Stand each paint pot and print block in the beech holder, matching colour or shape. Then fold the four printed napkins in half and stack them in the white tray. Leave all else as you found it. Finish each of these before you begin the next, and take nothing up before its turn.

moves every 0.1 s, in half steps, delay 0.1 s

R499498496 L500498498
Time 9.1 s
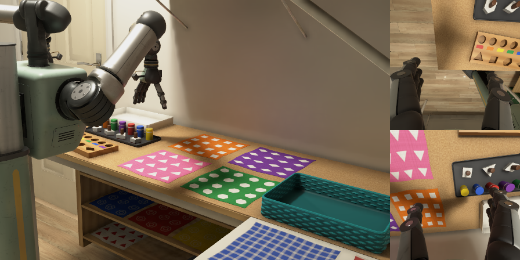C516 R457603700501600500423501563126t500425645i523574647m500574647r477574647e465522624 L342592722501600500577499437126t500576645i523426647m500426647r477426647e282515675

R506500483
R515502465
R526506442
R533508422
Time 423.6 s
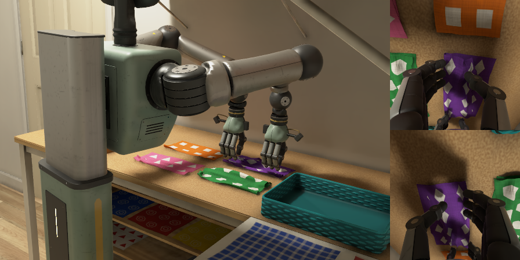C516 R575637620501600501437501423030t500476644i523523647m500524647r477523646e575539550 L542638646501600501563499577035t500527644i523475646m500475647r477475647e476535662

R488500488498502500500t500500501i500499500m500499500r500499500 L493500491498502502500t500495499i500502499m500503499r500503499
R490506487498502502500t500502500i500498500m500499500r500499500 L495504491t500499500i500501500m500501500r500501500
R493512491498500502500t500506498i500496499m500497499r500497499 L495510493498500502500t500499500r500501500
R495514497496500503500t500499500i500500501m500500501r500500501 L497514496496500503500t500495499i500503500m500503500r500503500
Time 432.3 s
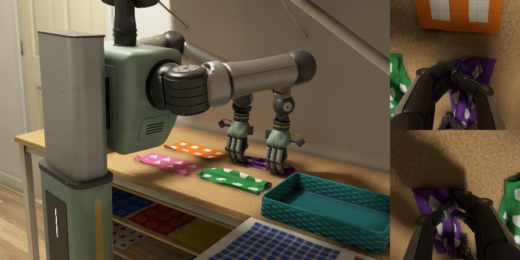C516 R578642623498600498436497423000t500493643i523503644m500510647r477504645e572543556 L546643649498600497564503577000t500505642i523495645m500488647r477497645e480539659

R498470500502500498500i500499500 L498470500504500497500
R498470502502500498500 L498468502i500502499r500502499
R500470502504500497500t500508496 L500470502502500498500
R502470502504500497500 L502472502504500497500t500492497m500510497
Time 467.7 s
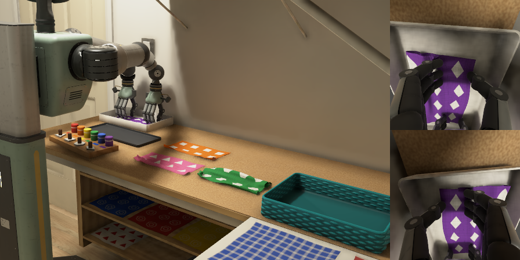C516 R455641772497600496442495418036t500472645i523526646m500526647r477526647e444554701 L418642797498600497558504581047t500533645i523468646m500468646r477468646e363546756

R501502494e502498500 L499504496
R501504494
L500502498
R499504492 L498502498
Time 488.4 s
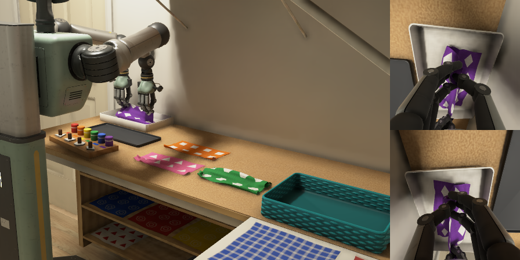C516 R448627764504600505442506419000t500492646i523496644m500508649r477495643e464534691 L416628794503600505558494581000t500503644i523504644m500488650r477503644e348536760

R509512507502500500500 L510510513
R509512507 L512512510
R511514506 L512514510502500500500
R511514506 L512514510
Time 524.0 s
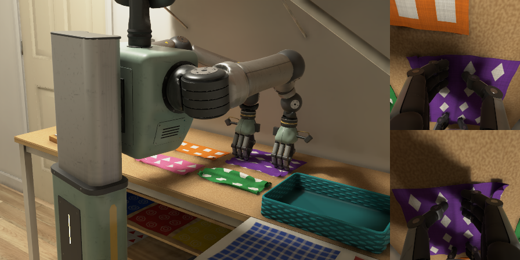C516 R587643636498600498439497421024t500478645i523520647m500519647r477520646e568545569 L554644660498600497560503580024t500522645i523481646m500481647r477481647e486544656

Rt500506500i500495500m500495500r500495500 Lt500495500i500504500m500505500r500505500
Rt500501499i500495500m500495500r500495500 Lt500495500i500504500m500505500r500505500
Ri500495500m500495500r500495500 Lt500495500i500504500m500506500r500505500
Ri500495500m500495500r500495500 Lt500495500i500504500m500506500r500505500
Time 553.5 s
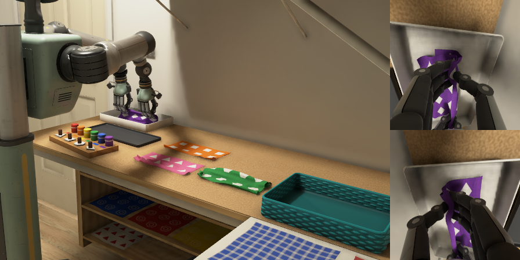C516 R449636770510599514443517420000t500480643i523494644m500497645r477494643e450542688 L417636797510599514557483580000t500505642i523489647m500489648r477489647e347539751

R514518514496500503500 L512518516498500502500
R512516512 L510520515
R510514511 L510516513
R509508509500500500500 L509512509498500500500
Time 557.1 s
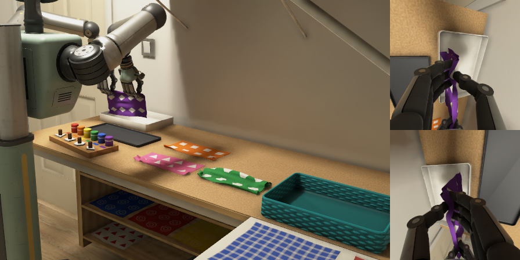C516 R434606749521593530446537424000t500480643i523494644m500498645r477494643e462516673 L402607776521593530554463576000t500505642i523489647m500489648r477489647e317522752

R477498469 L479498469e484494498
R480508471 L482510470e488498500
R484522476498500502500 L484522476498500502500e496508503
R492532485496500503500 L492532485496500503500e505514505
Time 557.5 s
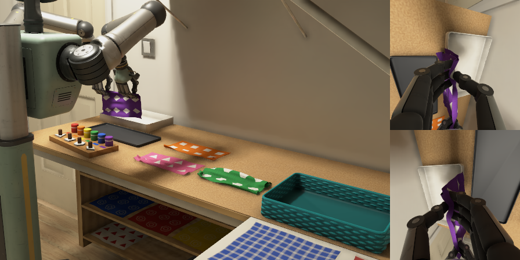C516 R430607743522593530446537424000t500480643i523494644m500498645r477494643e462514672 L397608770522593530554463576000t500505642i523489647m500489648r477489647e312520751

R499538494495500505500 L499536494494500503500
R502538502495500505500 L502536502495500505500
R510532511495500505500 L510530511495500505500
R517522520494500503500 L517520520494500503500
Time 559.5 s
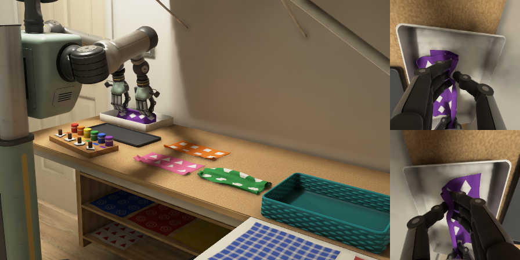C516 R447633767511598515443518420000t500480643i523494644m500498645r477494643e453538686 L415634794511598515557482580000t500505642i523489647m500489648r477489647e343537752

R517524520 L518524524
R515522518498500502500 L517522522498500502500
R512518514498500502500 L515520520498500502500
R510514511 L513518518
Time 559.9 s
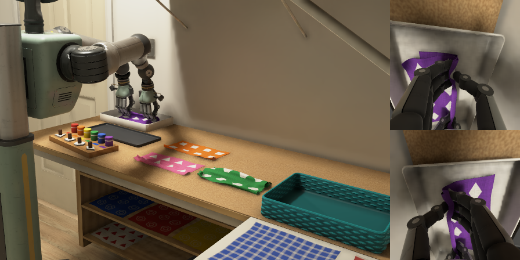C516 R451639773509599512443515419000t500480643i523494644m500498645r477494643e446545690 L419640800509599512557485581000t500505642i523489647m500489648r477489647e353544749

R507510507500500500500 L510512515500500500500
R504506501 L507506507
R502500498500500500500 L502502502500500500500
hold
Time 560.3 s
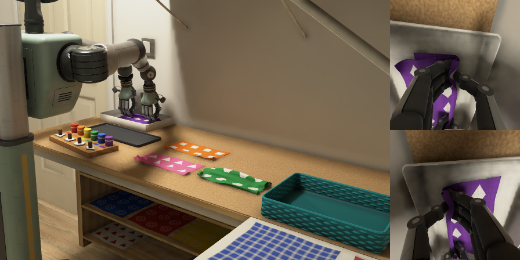C516 R452641775508599512443514419000t500480643i523494644m500498645r477494643e440550692 L421642803509599512557485581000t500505642i523489647m500488648r477489647e361549745

hold
R499500494
hold
hold
hold
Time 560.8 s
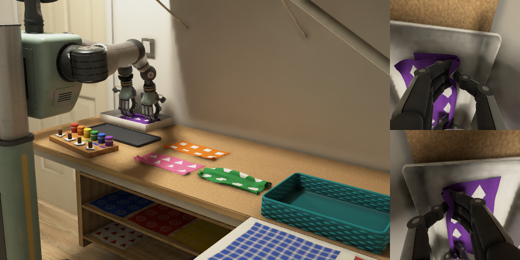C516 R452641775508599512443514419000t500480643i523494644m500498645r477494643e440551692 L421642803509599512557486581000t500505642i523489647m500488648r477489647e361549745

hold
R501498494
R503498492
hold
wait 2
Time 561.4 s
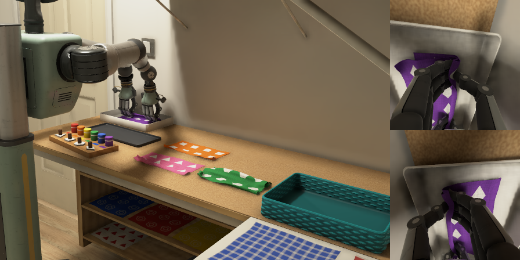C516 R453641775508599512443514419000t500480643i523494644m500498645r477494643e441550692 L421642803509599512557486581000t500505642i523489647m500488648r477489647e361549745

L497498496t500509503m500501498
R499496494502500498500t500505500i500505501m500501500r500505502 L497496496504500497500t500514503i500496500m500497498r500497500
R499494494506500497500t500503501i500514502m500511501r500515503 L497496496506500497500t500517504i500495500m500494498r500495500
R499492494506500497500t500502502i500518502m500517501r500518502 L497494496506500497500t500510502m500495500
R499494494504500497500i500516502m500516501r500517502 L499492494504500497500t500503500
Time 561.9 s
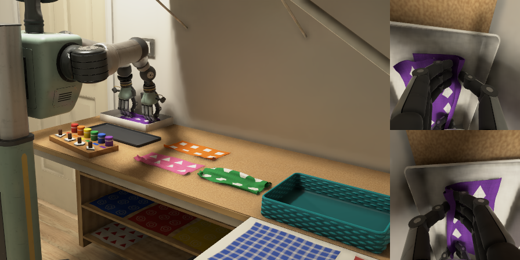C516 R453641774510599514443517420003t500482643i523502645m500503646r477502645e443549691 L421642803510599514557483580014t500517645i523486647m500485646r477486647e359548747

R499496496504500497500i500511501m500510501r500511501 L499494494502500498500
hold
R499498496 Lt500499500
hold
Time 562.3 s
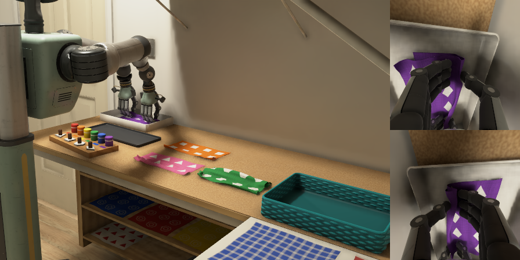C516 R453640774511598516443519420015t500483645i523516646m500516647r477516647e446547690 L421642803511598515557481580016t500518645i523484647m500484646r477484647e356547748

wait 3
L499496496
hold
L499498494
hold
hold
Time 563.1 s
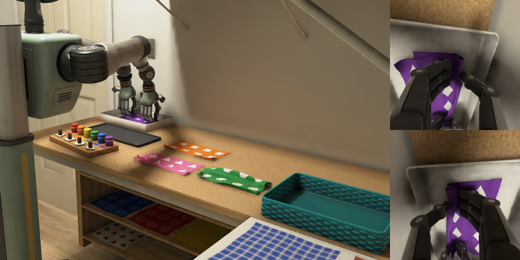C516 R453640774511598516443519420016t500483645i523516646m500516647r477516647e446547690 L422641803511598515557481580016t500518645i523484647m500484646r477484647e356547748

hold
R502496498502500498500 L500496498504500497500
R504492501505500495500 L500492500507500495500
R505490503511500492500 L500488502511500492500
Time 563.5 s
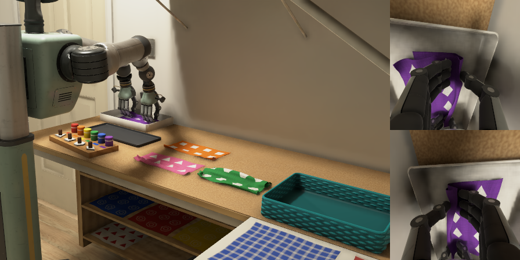C516 R453640775512598517444521420016t500483645i523516646m500516647r477516647e446547690 L422641803512598517557479580016t500518645i523484647m500484646r477484647e355547748

R507488503515500490500 L503486504513500490500
R507486505515500490500 L504486501515500490500
R507484507513500490500 L505486503515500490500
R507484509511500492500 L505482503511500490500
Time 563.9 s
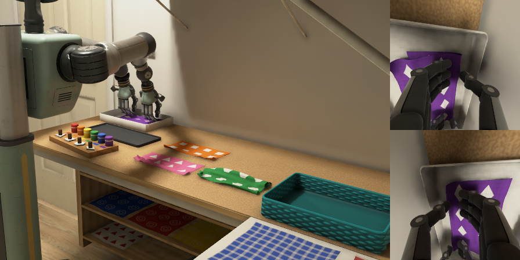C516 R454637777519595526445533423016t500483645i523516646m500516647r477516647e451544688 L423639804519595527555467577016t500518645i523484647m500484646r477484647e348544751

R507480509509500495500 L505480503509500493500
R507476507507500495500 L504478501507500495500
R507474503 L500476498
R502474500 L497472496
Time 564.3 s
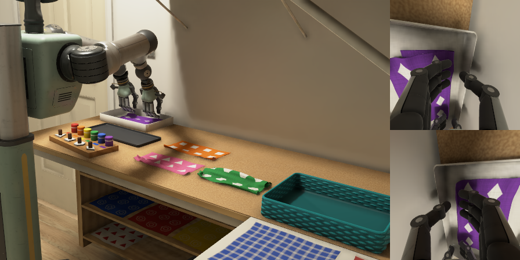C516 R456633779523592532447540425016t500483645i523516646m500516647r477516647e452541687 L424634806523592532553460575016t500518645i523484647m500484646r477484647e343542753

R500474498 L497474494e503482495
R499474496 L497474494498500502500
R499474496498500502500 L497472492
R499476496 L497474492
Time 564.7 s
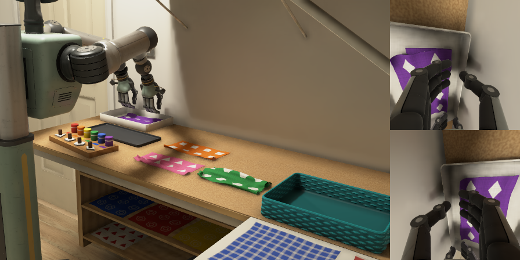C516 R456628779523592532447539425016t500483645i523516646m500516647r477516647e453538686 L423629805523592532553461575016t500518645i523484647m500484646r477484647e342538752

R497478496498500500500 L495478495498500500500
R499482496498500500500 L497484496
R499488496 L499488496
R499494496
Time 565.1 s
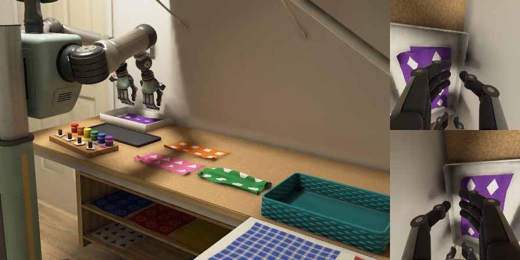C516 R456624779522593531447538424016t500483645i523516646m500516647r477516647e452536686 L422625805523592531553462575016t500518645i523484647m500484646r477484647e341535752

L499496496500500502500
hold
hold
hold
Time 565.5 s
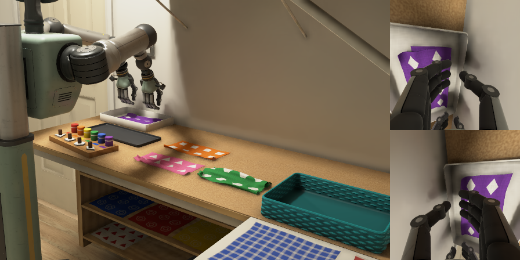C516 R456623779522593531447538424016t500483645i523516646m500516647r477516647e452535686 L422625804522593531554462575016t500518645i523484647m500484646r477484647e342535752

hold
hold
R502498498
hold
R500498498
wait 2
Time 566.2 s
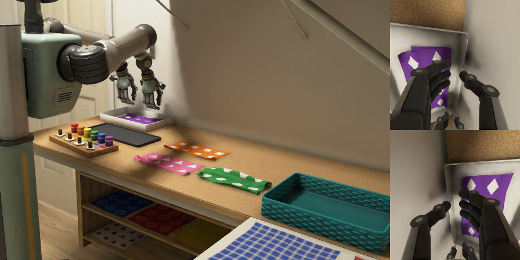C516 R456623779522593531447538424016t500483645i523516646m500516647r477516647e452535686 L422625804522593531554462575016t500518645i523484647m500484646r477484647e342535752

R499492480498498502500t500498500i500502500m500502500r500502500 L497492478498498500500t500501500i500498500m500499500r500499500
R499484462t500494500i500505500m500506500r500505500 L494484456496496503500t500505500i500495500m500495500r500495500
R498476444496496503500t500491500i500508500m500509500r500509500 L491476437496496503500t500508500i500492500m500492500r500492500
R496472430495494505500t500490500i500510500m500510500r500510500 L489472423495494505500t500511500i500490500m500490500r500489500
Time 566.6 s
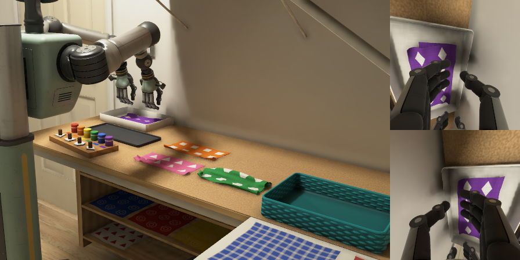C516 R456622774521593530447536423022t500480645i523519646m500519647r477519647e455533684 L422623798520593529553464577021t500520645i523481647m500481646r477482647e341533752

R496472428493494505500 L486472419493494505500i500492500m500492500
R497474426493494505500 L488472419493494505500
R496476428493494505500 L488478419493494505500
R495480426493494505500 L488480417493494505500
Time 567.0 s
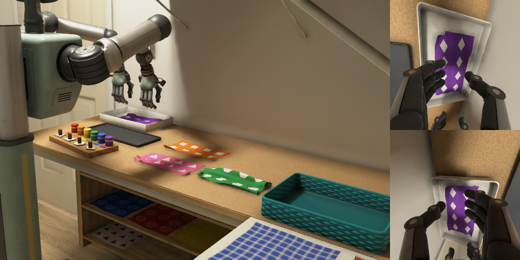C516 R455616758516595526450531419038t500472645i523527646m500527647r477527647e466526674 L419617781516595526550470581039t500529645i523473647m500473647r477472647e338528751

R493488426491494505500t500499500 L486488417493494505500e507484493
R495494424491494505500 L488494415493494505500e512476488
R493498422493494505500 L488500415493494505500e516474486
R493502422492494503500e529490461 L488504415491494505500e515486490
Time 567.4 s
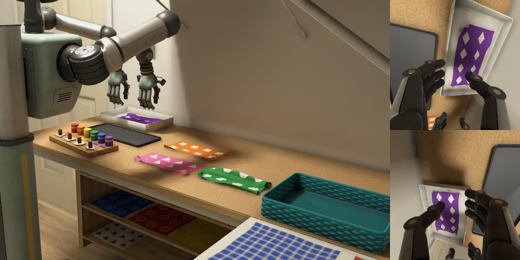C516 R454614742512597521453524415039t500471645i523528646m500528647r477528647e475522664 L417615762512597521547475585040t500530645i523472647m500472647r477472647e338523750

R493504424490494503500e525492464 L488504415490494503500e515492492
R491504424491492505500e525496464 L488504415492494503500e520480485
R491504424491492505500 L488504417493494505500e524478482
R493504422490494503500 L488504415491494505500
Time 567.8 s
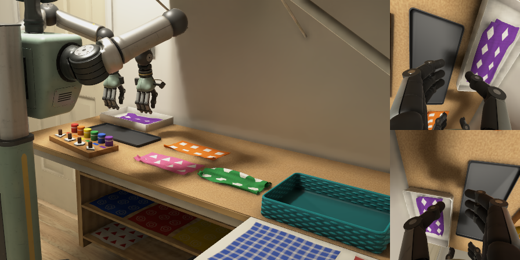C516 R452615725508598516457518412039t500471645i523528646m500528647r477528647e482520655 L415616744509598516544482588040t500530645i523472647m500472647r477472647e341519747

R493504422490494503500 L488504415490494503500
R491502426493494505500 L488504417492494503500
R492502432493494505500 L489504423492494503500
R493504438492496503500 L490504431492494503500
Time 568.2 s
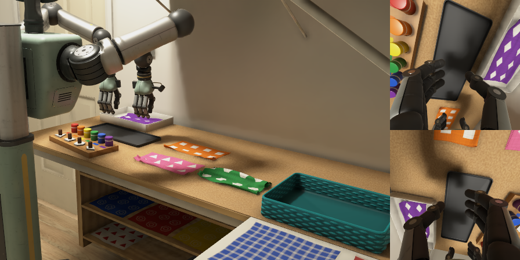C516 R451616709504599510460511409039t500471645i523528646m500528647r477528647e488520646 L413618725505599510540488591040t500530645i523472647m500472647r477472647e346518745

R493502452494496501500 L491502451494496503500
R493500469496498501500 L493500467496498503500
R496500484 L495500482
hold
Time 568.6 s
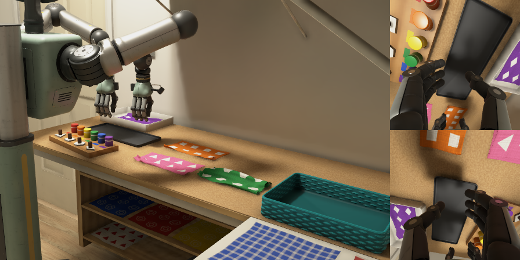C516 R451617699503600507462508408039t500471645i523528646m500528647r477528647e491521640 L411618715503600507537492592040t500530645i523472647m500472647r477472647e350519744

hold
hold
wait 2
R496498501 L496500501
hold
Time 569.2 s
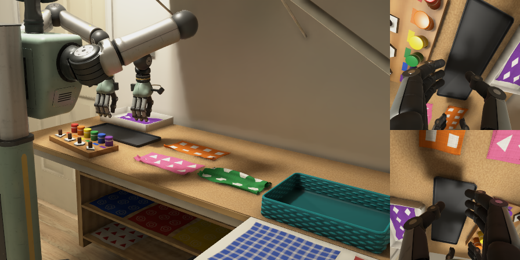C516 R451617699503600507462507408039t500471645i523528646m500528647r477528647e491521640 L411618715503600507537493592040t500530645i523472647m500472647r477472647e350519744

L498498500
hold
hold
B500499500
B499495498
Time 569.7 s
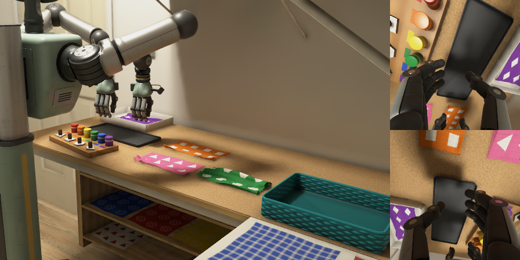C516 R450617700503600507462507408039t500471645i523528646m500528647r477528647e491521640 L411618715503600507537493592040t500530645i523472647m500472647r477472647e350519744

B499488496
B498479493
B496470490
B495461487
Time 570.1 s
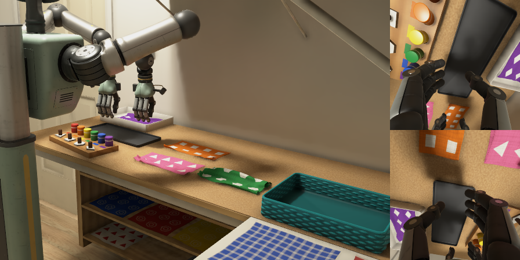C516 R454617696504600506461507408039t500471645i523528646m500528647r477528647e495521635 L416618712503600506538493592040t500530645i523472647m500472647r477472647e355519741

B495455485
B494448483
B492443481
B492439480
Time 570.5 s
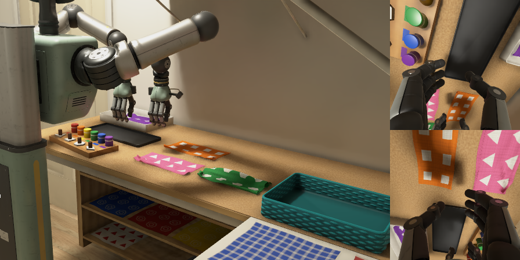C516 R473617679504600506457507410039t500471645i523528646m500528647r477528647e510521617 L435618696503600506543493590040t500530645i523472647m500472647r477472647e376519728

B492436478
R498498498 B491434477
B491433477
B491433477
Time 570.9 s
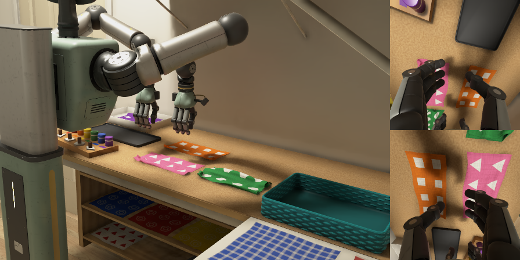C516 R499617652504600506451507413039t500471645i523528646m500528647r477528647e531521588 L462618673504600506549493587040t500530645i523472647m500472647r477472647e404519708

B491433478
B491436479
B492439479
B493444480
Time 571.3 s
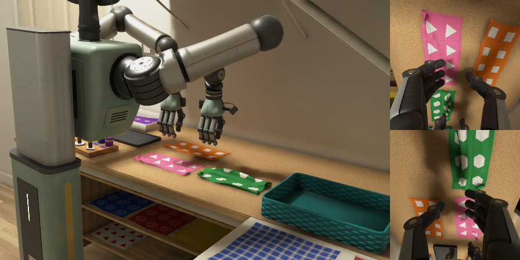C516 R523617623504600506445507417039t500471645i523528646m500528647r477528647e551521557 L487618646504600506554493584040t500530645i523472647m500472647r477472647e432519686

B494450483
B495456486
B496464488
B496471490
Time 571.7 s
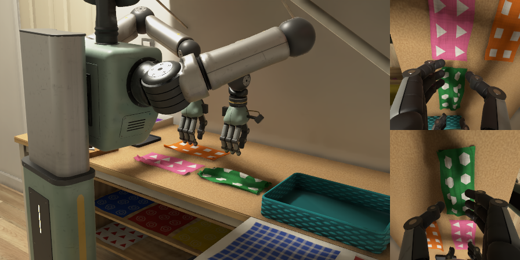C516 R540617600504600506441507420039t500471645i523528646m500528647r477528647e564521533 L506618624504600506559493581040t500530645i523472647m500472647r477472647e453519667

B497480493
B499489496
hold
hold
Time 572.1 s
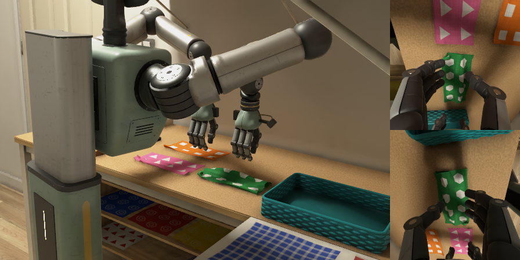C516 R547617589505600506439507421039t500471645i523528646m500528647r477528647e570521522 L513618615504600506561493579040t500530645i523472647m500472647r477472647e461519659

hold
hold
hold
hold
